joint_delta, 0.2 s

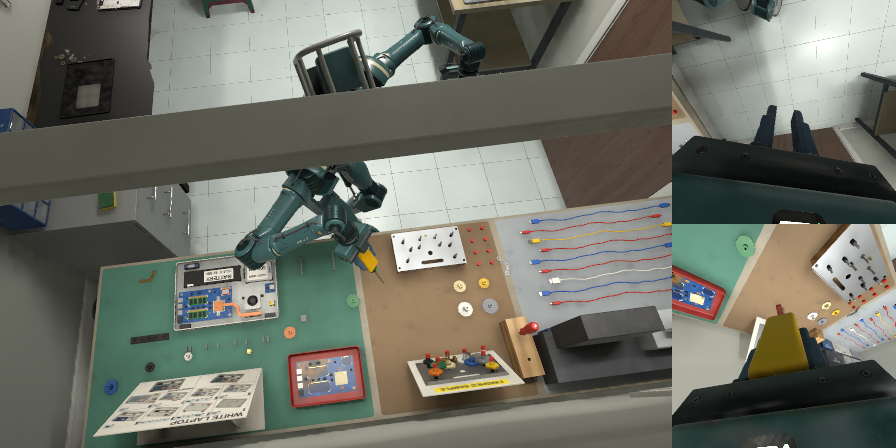R joints 103 98 -64 131 95 -96 38, 340 -398 315, 51 -4 -86, 9 100 1, 42. L joints 89 75 -61 116 -78 115 -126, 359 353 263, 0 0 -100, -18 98 0, 22. Torso joints 380. Base. Camera 481 -785 1529, -21 34 -92, 89 46 -3

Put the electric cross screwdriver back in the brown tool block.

R501500502501501498501491 L500501500501500500500500 B556529546
